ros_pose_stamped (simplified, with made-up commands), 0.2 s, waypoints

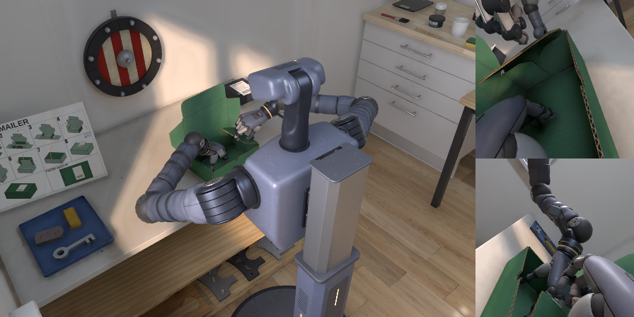R 497 -143 111, 25 47 -85, -10 88 46, 24, tips 17 20 106, 16 75 107, 6 44 74, -10 40 66, -21 39 60. L 521 -45 15, 2 -3 -100, -39 92 -3, 96, tips 15 9 124, 21 -102 125, 4 -103 125, -12 -104 122, -28 -102 103. Base. Camera -621 634 1143, 64 -43 -64, -58 -81 -3
right_pose: {position: {x: 0.4966, y: -0.1427, z: 0.1113}, orientation: {x: -0.021, y: 0.961, z: 0.242, w: 0.135}}
right_gripper: {position: 0.0242}
right_thumb: {thumb_x: 0.0168, thumb_y: 0.0200, thumb_z: 0.1056}
right_index: {index_x: 0.0165, index_y: 0.0749, index_z: 0.1075}
right_middle: {middle_x: 0.0058, middle_y: 0.0435, middle_z: 0.0742}
right_ring: {ring_x: -0.0099, ring_y: 0.0399, ring_z: 0.0658}
right_little: {little_x: -0.0209, little_y: 0.0391, little_z: 0.0598}
left_pose: {position: {x: 0.5214, y: -0.0446, z: 0.0154}, orientation: {x: -0.197, y: 0.980, z: -0.015, w: 0.008}}
left_gripper: {position: 0.0960}
left_thumb: {thumb_x: 0.0147, thumb_y: 0.0094, thumb_z: 0.1239}
left_index: {index_x: 0.0208, index_y: -0.1020, index_z: 0.1255}
left_middle: {middle_x: 0.0038, middle_y: -0.1032, middle_z: 0.1254}
left_ring: {ring_x: -0.0124, ring_y: -0.1036, ring_z: 0.1217}
left_little: {little_x: -0.0283, little_y: -0.1025, little_z: 0.1032}
base: {forward: 0.0000, left: 0.0000, turn_left: 0.000}

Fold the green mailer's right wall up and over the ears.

right_pose: {position: {x: 0.4942, y: -0.1373, z: 0.1008}, orientation: {x: -0.021, y: 0.962, z: 0.237, w: 0.137}}
right_gripper: {position: 0.0243}
right_thumb: {thumb_x: 0.0182, thumb_y: 0.0196, thumb_z: 0.1058}
right_index: {index_x: 0.0162, index_y: 0.0748, index_z: 0.1078}
right_ring: {ring_x: -0.0100, ring_y: 0.0393, ring_z: 0.0661}
right_little: {little_x: -0.0213, little_y: 0.0384, little_z: 0.0599}
left_pose: {position: {x: 0.5218, y: -0.0429, z: 0.0007}, orientation: {x: -0.199, y: 0.980, z: 0.000, w: 0.000}}
left_gripper: {position: 0.0958}
left_thumb: {thumb_x: 0.0168, thumb_y: 0.0068, thumb_z: 0.1248}
left_index: {index_x: 0.0209, index_y: -0.1044, index_z: 0.1246}
left_middle: {middle_x: 0.0023, middle_y: -0.1071, middle_z: 0.1262}
left_ring: {ring_x: -0.0125, ring_y: -0.1036, ring_z: 0.1217}
